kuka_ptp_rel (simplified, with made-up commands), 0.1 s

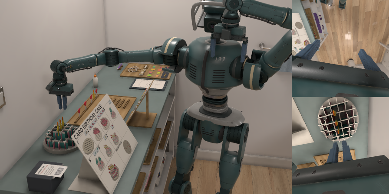R joints 77 68 -69 55 -99 94 -35, 468 -605 193, 1 -1 -100, 35 -94 1, 13. L joints 159 35 -113 96 -34 106 -123, 314 162 540, 0 0 -100, 0 100 0, 110. Torso joints 482. Base. Camera 1652 624 1001, -77 -48 -42, -53 85 -1

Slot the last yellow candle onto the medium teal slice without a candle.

R: PTP_REL {A1 0.01, A2 3.74, A3 0.62, A4 3.50, A5 0.87, A6 1.25, A7 -0.14}
L: PTP_REL {A1 -0.03, A2 0.08, A3 -0.03, A4 0.01, A5 -0.05, A6 0.01, A7 -0.06}
